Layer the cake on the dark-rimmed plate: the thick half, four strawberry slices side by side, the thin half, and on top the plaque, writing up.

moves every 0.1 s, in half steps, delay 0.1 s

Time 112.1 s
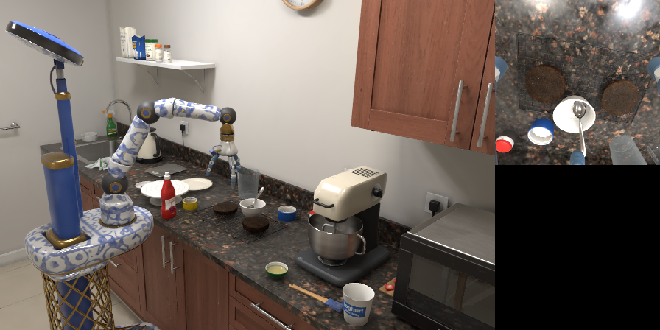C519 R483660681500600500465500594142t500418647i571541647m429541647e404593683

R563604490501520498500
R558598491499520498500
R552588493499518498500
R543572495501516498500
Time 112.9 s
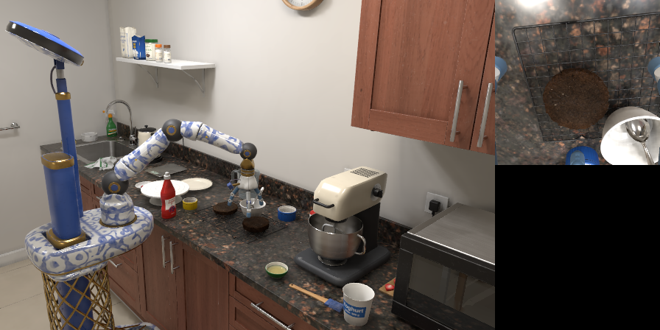C519 R502692679500600500487500599142t500418647i571541647m429541647e423610684

hold
hold
hold
R505506504t500502500i499499500m501499500
R511514507500502500500t500501501i498499501m501499501
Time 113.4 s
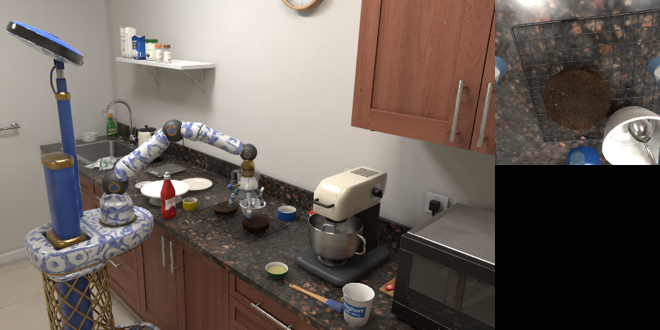C519 R502692679500600500487500599142t500418647i571541647m429541647e424610684

R521530516t500502500i498499500m502499500
R529542522500504500500t500501500i499499500m501499500
R534550526500504500500e533550517
R534552526500504500500t500501500i499500500m501500500
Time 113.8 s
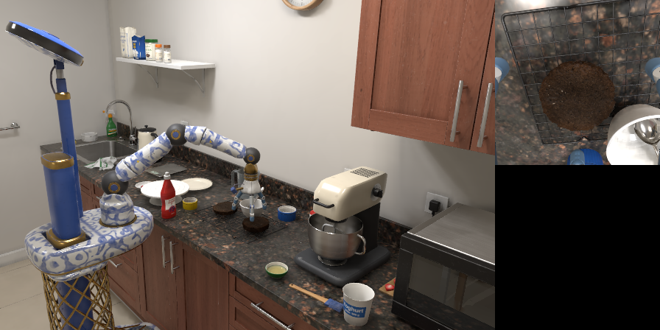C519 R507699682500600500489500599142t500420647i569539647m431539647e430618686

R525552521i499500500
R516548511501502498500
R507536504
R502524501
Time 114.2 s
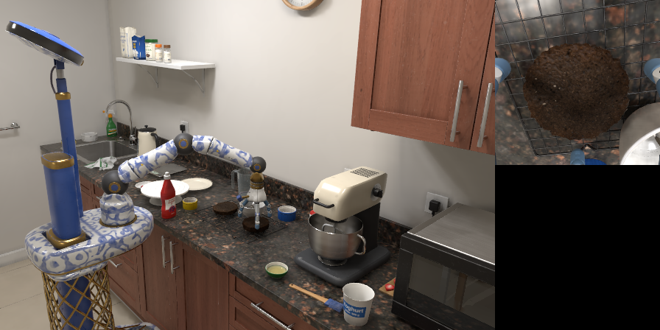C519 R512710686500600500491500600141t500421647i568539647m432539647e434626688

R498516499t500504499i497498499m503498499
R498512499t500510499i492495499m508495499
R500508500t500511500i491495500m509495500
R500506500t500509500i490494500m510494500
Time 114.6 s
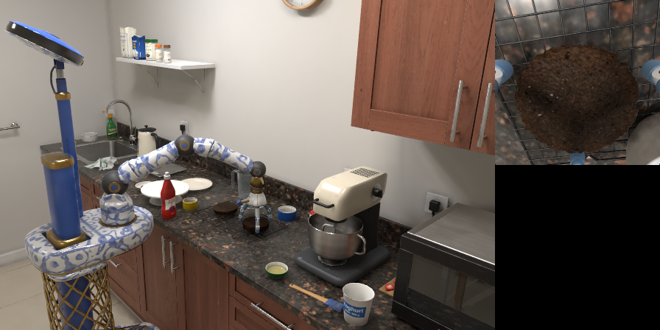C519 R512714686500600500491500600127t500429647i562536647m438536647e434627688

R502502501t500506500i496498500m504498500
R504500501t500505500i496498500m504498500
R506500502t500498500m501499500
R508500502t500495500i497498500m502498500
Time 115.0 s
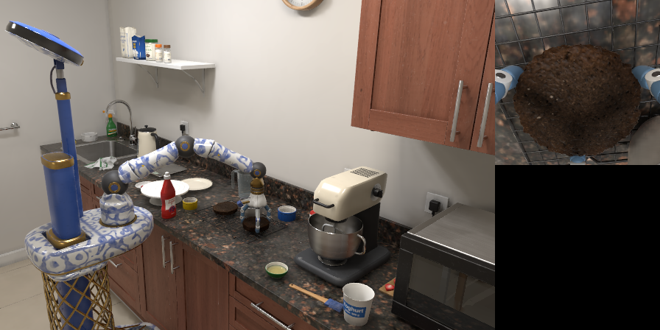C519 R513714686500600500491500600113t500436647i556532647m444533647e435628688

R508500500t500496500i496498500m503498500
R508500500t500499500i496498500m504498500
Rt500502500i496498500
R502498501m503498500
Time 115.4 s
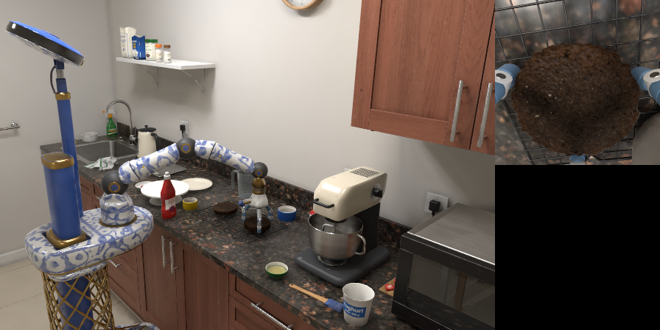C519 R514714687500600500491500600112t500432647i553531646m446531647e436630687

Rt500502500i497498500
R500500500t500502500i497498500m503499500
Rt500502500m503499500
Rt500502500i497498500
Rt500502500i496498500m503499500
R499500502500502500500t500502500
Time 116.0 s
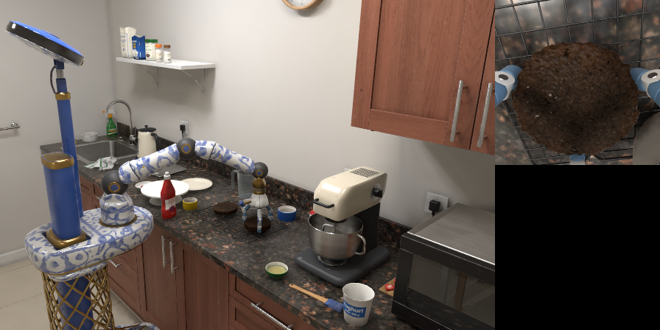C519 R514714687500600500491500600107t500435647i552529646m448530646e436630687

R501502502500504500500t500502500m503498500
R501506502t500502500
R500508500t500502500
R500510500t500502500m503499500
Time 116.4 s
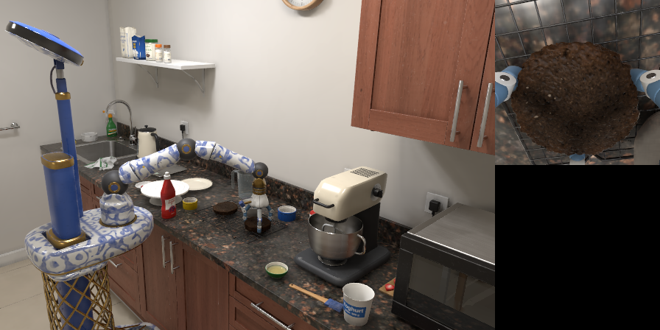C519 R515715687500600500493500600104t500436646i551529646m450529646e436631688

R500510500t500502500i497498500
R500510500
R500510500i496498501
Rt500503501
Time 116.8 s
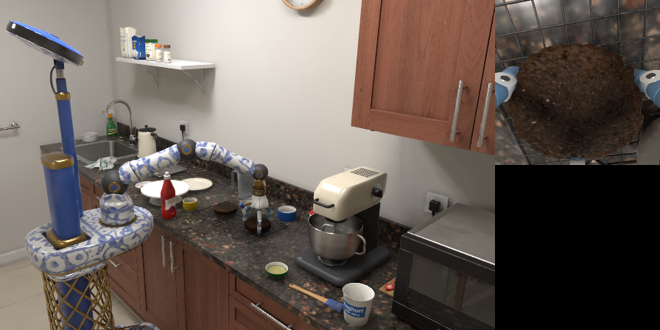C519 R515717687500600500493500600103t500436646i550528646m450529646e437631688

R502504501500500500500m503498501
hold
R501504502t500503500
Ri497499500m503498500
R502500501i498500500m502499500
R502498501t500504500i500501500m499500500
